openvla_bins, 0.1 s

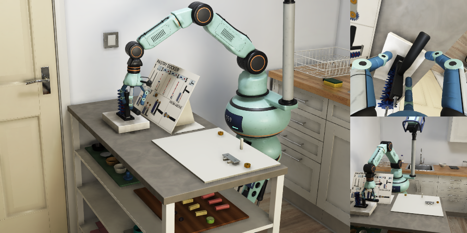R -199 -62 2336, -6 94 32, -89 9 -45, 79, tips 0 -48 147, 41 24 147, -41 24 146. Base. Camera 1717, 1 -94 -33

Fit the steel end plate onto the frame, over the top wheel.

132 121 122 128 128 128 142 128 128 128 128 128 128 128 128 128 128 128 128
